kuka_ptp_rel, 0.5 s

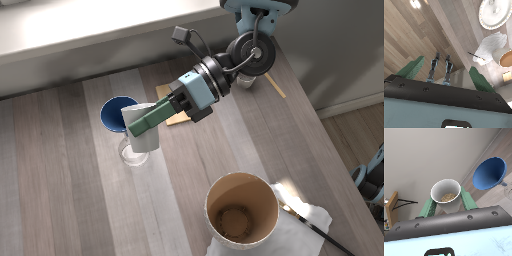R joints 54 102 -66 117 -14 -51 -6, 454 -639 262, 81 -53 -24, -50 -40 -77, 53. L joints 136 10 -92 82 114 -96 73, 466 0 416, 0 0 -100, 0 -100 0, 110. Torso joints 452. Camera 646 -442 745, -41 -22 -88, -47 88 0

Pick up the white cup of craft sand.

R: PTP_REL {A1 1.79, A2 -2.61, A3 -0.61, A4 -7.66, A5 -5.46, A6 5.79, A7 10.70}
R: GRIP(50.1)
L: PTP_REL {A1 0.00, A2 0.05, A3 0.00, A4 0.06, A5 0.00, A6 0.01, A7 0.01}
